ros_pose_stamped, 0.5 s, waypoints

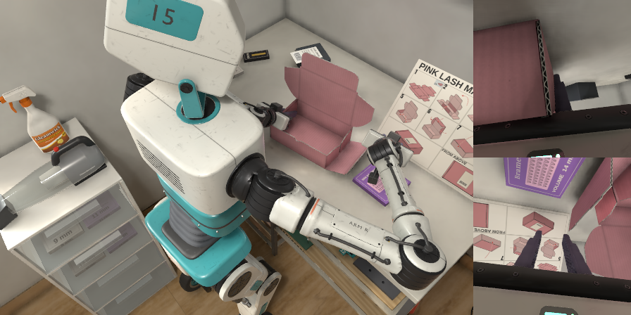R 554 -269 139, 73 22 -65, -17 98 14, 45. L 534 114 29, 82 7 -57, -8 100 2, 9. Base. Camera -260 -551 1081, 37 50 -78, 72 -69 -9
right_pose: {position: {x: 0.5543, y: -0.2690, z: 0.1394}, orientation: {x: -0.048, y: 0.907, z: 0.099, w: 0.408}}
right_gripper: {position: 0.0446}
left_pose: {position: {x: 0.5336, y: 0.1144, z: 0.0286}, orientation: {x: -0.030, y: 0.885, z: 0.027, w: 0.464}}
left_gripper: {position: 0.0091}
base: {forward: 0.0000, left: 0.0000, turn_left: 0.000}

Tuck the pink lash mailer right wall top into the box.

right_pose: {position: {x: 0.5714, y: -0.2671, z: 0.0709}, orientation: {x: 0.009, y: 0.873, z: 0.112, w: 0.475}}
left_pose: {position: {x: 0.5354, y: 0.1165, z: 0.0211}, orientation: {x: -0.028, y: 0.874, z: 0.042, w: 0.484}}
left_gripper: {position: 0.0000}
base: {forward: 0.0002, left: -0.0001, turn_left: 0.000}
